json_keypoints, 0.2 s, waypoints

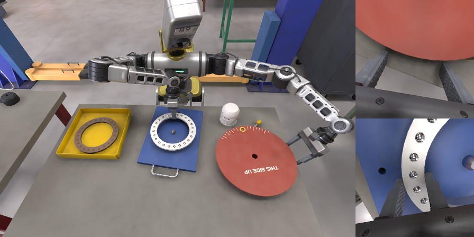R 254 -9 57, 10 0 -99, 99 0 10, 32. L 448 529 28, 9 -51 -85, -98 -18 0, 80. Base. Camera 881 71 762, -65 -6 -76, -6 100 -4
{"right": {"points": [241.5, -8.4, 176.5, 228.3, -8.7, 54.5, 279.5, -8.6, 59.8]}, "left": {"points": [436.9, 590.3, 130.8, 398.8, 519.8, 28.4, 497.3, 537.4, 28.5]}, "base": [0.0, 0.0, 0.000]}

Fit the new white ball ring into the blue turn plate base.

{"right": {"points": [240.3, -9.5, 174.5, 233.8, -9.7, 52.9, 275.0, -9.7, 57.8]}, "left": {"points": [436.7, 590.2, 131.1, 398.7, 519.7, 28.7, 497.2, 537.3, 28.9]}, "base": [-0.1, 0.0, 0.000]}
